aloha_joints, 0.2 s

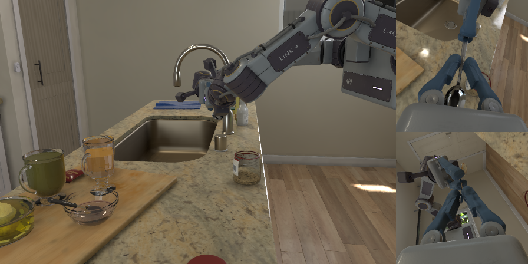R joints 89 27 61 58 -29 -62 10, 500 -38 246, -11 98 -18, 2 -18 -98, 1. L joints 116 8 7 73 -61 -22 128, 493 24 242, 11 -90 -43, -99 -12 0, 5. Torso joints 611. Base. Camera 552 923 409, -1 -97 -26, -100 2 -1
[2.028, 0.147, 0.129, 1.272, -1.063, -0.380, 2.236, 0.06, 1.557, 0.464, 1.072, 1.013, -0.513, -1.078, 0.176, 0.02, 0.611, 0.000, 0.000, 0.000]

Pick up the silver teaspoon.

[2.028, 0.147, 0.129, 1.272, -1.063, -0.380, 2.236, 0.34, 1.556, 0.464, 1.073, 1.012, -0.514, -1.079, 0.176, 0.01, 0.611, 0.000, 0.000, 0.000]
